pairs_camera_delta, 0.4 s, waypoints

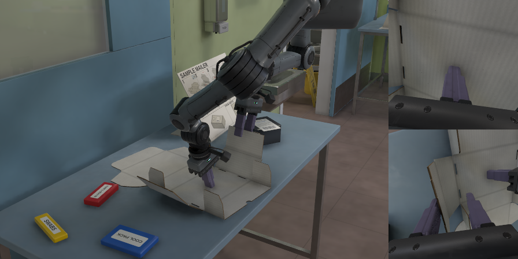R 167 11 1553, -17 97 15, -64 0 -77, 48. L 49 173 1481, 22 79 57, -63 56 -54, 0. Base. Camera 1574, -2 -93 -37

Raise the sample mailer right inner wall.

R: position x=-58 y=+7 z=-63 rotation rx=-2.1 ry=-0.5 rz=+2.5 grip=-1 | L: position x=+3 y=+6 z=+2 rotation rx=+0.0 ry=+0.1 rz=-0.1 | base forward=+0 left=+0 turn_left=+0.0
